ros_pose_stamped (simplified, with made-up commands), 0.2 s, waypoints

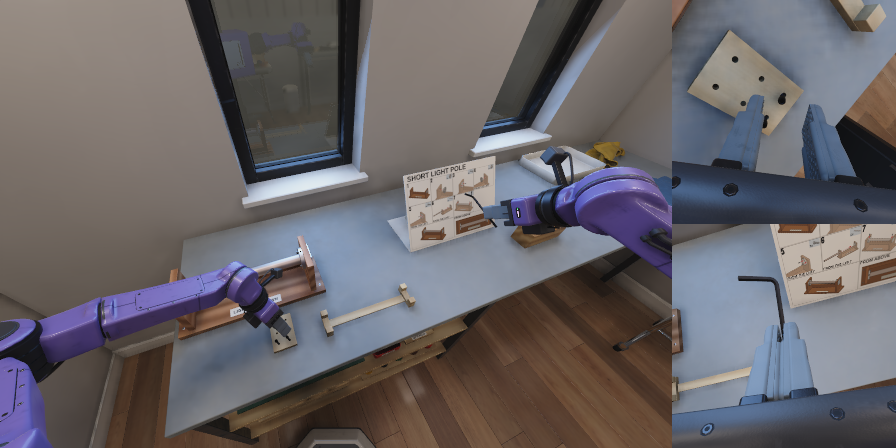R 532 -347 396, 68 18 -71, 25 -97 0, 3. L 410 155 75, -11 -34 -93, -61 -72 34, 35. Base. Head 0 45. Camera 132 0 758, 71 0 -71, 0 -100 0
right_pose: {position: {x: 0.5322, y: -0.3466, z: 0.3960}, orientation: {x: -0.916, y: -0.119, z: -0.379, w: 0.048}}
right_gripper: {position: 0.0030}
left_pose: {position: {x: 0.4099, y: 0.1554, z: 0.0753}, orientation: {x: 0.926, y: -0.329, z: 0.004, w: 0.184}}
left_gripper: {position: 0.0353}
base: {forward: 0.0000, left: 0.0000, turn_left: 0.000}
head: {pan: 0.001, tilt: 0.785}

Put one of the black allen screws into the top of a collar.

right_pose: {position: {x: 0.5322, y: -0.3466, z: 0.3962}, orientation: {x: -0.916, y: -0.119, z: -0.379, w: 0.048}}
right_gripper: {position: 0.0002}
left_pose: {position: {x: 0.4072, y: 0.1544, z: 0.0671}, orientation: {x: 0.924, y: -0.331, z: -0.004, w: 0.191}}
left_gripper: {position: 0.0163}
